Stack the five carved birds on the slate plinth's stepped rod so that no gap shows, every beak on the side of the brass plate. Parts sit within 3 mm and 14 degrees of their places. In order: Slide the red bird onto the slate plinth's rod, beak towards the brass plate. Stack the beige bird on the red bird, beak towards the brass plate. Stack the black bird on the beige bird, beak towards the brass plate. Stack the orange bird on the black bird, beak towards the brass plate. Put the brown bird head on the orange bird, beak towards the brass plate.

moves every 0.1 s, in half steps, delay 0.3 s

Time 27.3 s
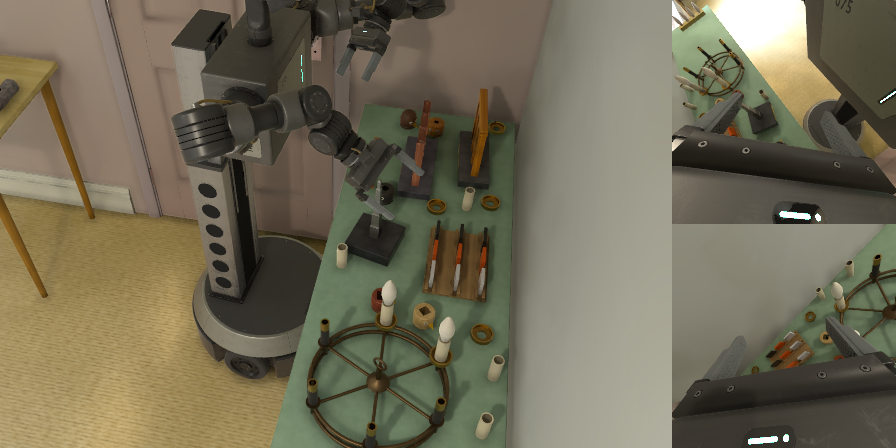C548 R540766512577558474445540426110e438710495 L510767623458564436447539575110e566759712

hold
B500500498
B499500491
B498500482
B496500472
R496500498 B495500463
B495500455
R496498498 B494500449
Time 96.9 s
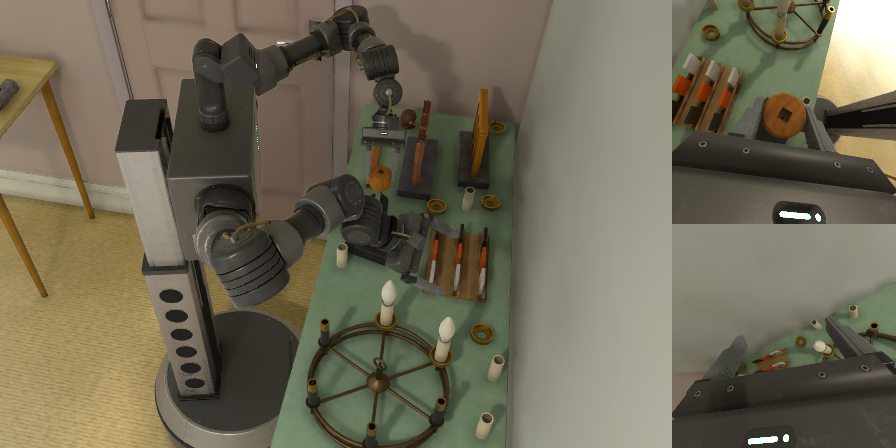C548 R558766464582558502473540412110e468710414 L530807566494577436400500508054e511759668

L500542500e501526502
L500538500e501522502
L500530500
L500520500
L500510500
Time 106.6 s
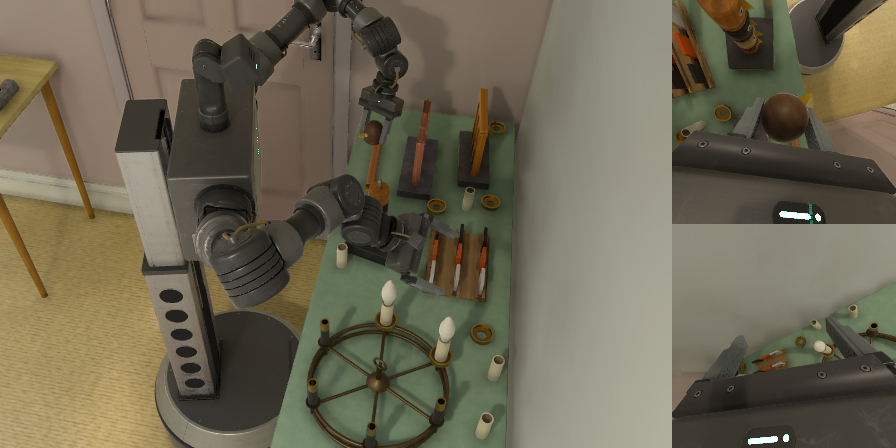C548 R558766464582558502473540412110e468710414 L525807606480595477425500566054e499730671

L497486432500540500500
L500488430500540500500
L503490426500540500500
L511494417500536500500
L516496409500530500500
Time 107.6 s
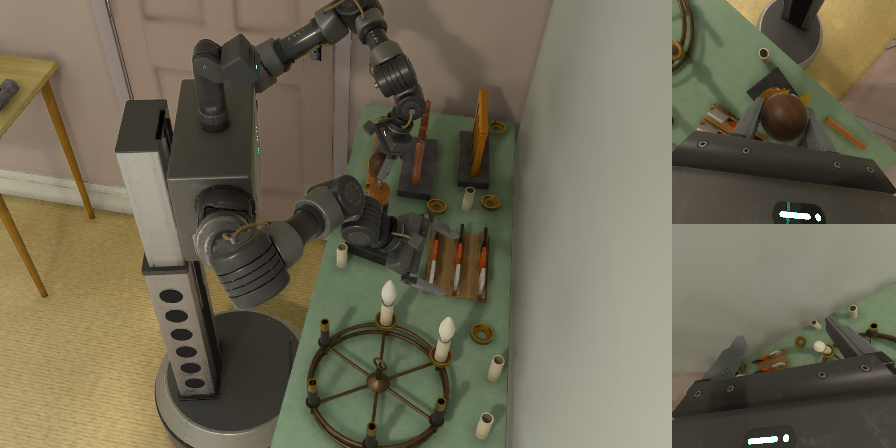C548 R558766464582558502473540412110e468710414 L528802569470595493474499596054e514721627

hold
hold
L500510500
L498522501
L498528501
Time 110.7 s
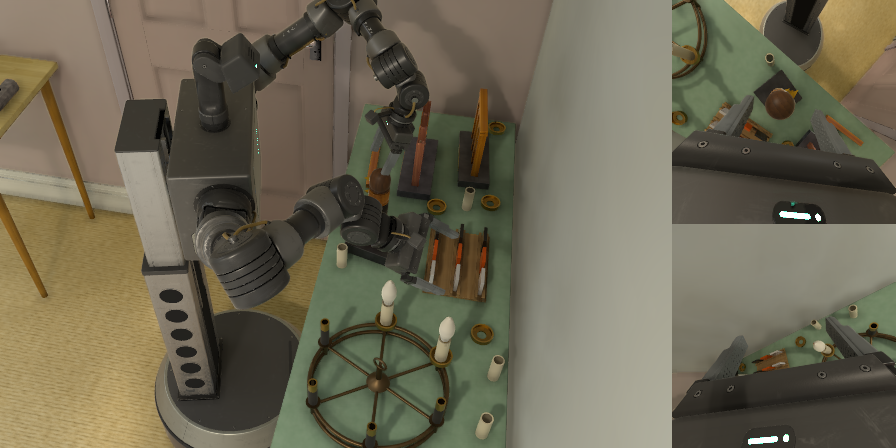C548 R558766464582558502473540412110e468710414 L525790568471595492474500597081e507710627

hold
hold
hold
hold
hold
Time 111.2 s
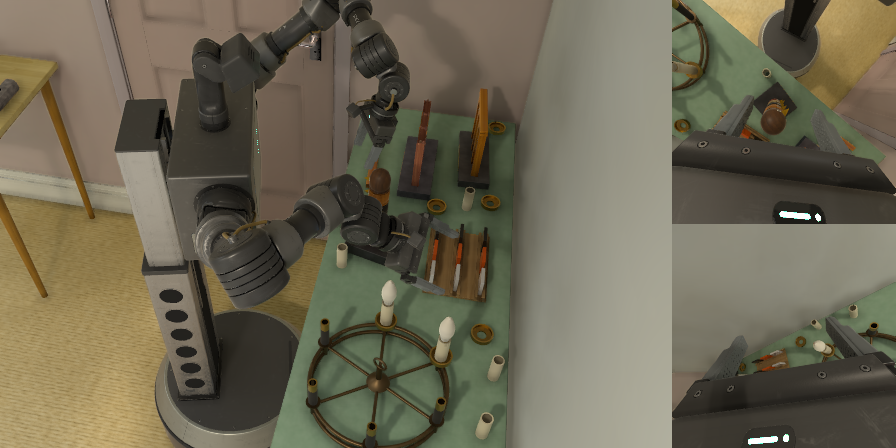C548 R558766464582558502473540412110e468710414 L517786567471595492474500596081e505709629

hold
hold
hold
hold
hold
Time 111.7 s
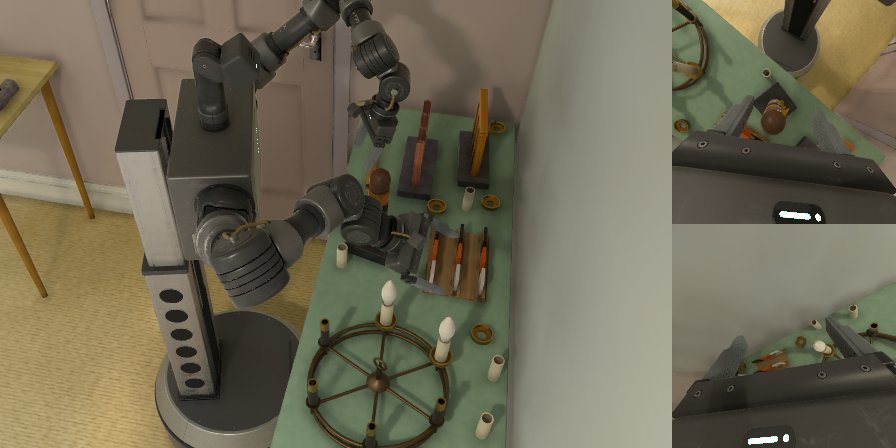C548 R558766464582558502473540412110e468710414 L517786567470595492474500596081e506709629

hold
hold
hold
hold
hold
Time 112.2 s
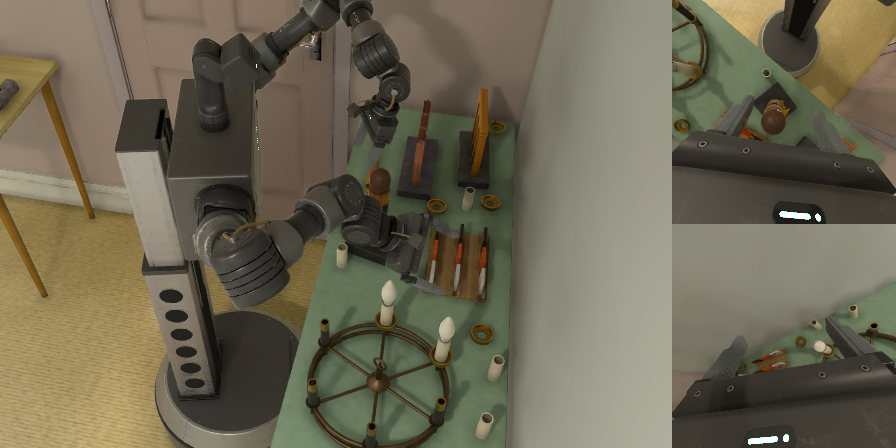C548 R558766464582558502473540412110e468710414 L517786567470595492474500596081e506709629

done
